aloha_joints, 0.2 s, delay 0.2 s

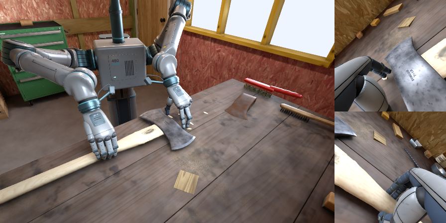R joints 123 44 61 93 -70 -62 49, 632 -147 995, -1 0 -100, 96 28 -1, 37, tips 15 21 122, 21 74 123, 4 73 123, -13 70 120, -28 71 108. L joints 157 16 27 110 -58 -52 97, 557 125 995, -2 0 -100, -95 -32 2, 92, tips 15 6 122, 24 -100 120, 6 -101 123, -9 -31 78, -18 -32 70. Torso joints 745. Camera 1084 -145 1437, -76 33 -57, 37 93 4
[2.733, 0.273, 0.473, 1.919, -1.012, -0.906, 1.688, 0.98, 0.015, 0.006, 0.122, 0.024, -0.100, 0.120, 0.006, -0.101, 0.123, -0.009, -0.031, 0.078, -0.018, -0.032, 0.070, 2.143, 0.773, 1.069, 1.617, -1.213, -1.076, 0.857, 0.39, 0.015, 0.021, 0.122, 0.021, 0.074, 0.123, 0.004, 0.073, 0.123, -0.013, 0.070, 0.120, -0.028, 0.071, 0.108, 0.745]

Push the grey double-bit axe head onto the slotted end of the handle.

[2.737, 0.275, 0.471, 1.924, -1.014, -0.903, 1.689, 0.99, 0.015, 0.007, 0.122, 0.024, -0.100, 0.121, 0.006, -0.101, 0.123, -0.009, -0.031, 0.078, -0.018, -0.032, 0.070, 2.154, 0.767, 1.070, 1.620, -1.207, -1.084, 0.868, 0.00, 0.018, 0.059, 0.105, 0.020, 0.051, 0.118, 0.004, 0.061, 0.120, -0.012, 0.065, 0.119, -0.028, 0.071, 0.108, 0.745]
